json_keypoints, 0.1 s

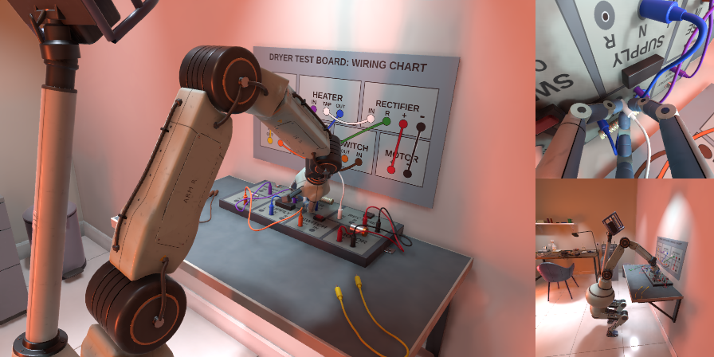R 576 93 50, 45 49 -75, 48 57 67, 10, tips 0 -12 144, 12 7 146, -12 6 145. Base. Camera -260 -480 505, 71 61 -36, 65 -76 1
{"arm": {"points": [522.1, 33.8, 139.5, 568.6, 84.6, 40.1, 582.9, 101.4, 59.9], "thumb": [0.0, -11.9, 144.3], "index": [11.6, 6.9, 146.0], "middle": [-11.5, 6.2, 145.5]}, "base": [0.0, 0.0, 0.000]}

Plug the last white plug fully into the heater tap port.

{"arm": {"points": [527.1, 40.1, 144.9, 565.4, 81.5, 37.0, 586.6, 106.4, 61.9], "thumb": [0.0, -19.1, 146.3], "index": [16.6, 9.9, 146.4], "middle": [-16.6, 9.2, 146.4]}}
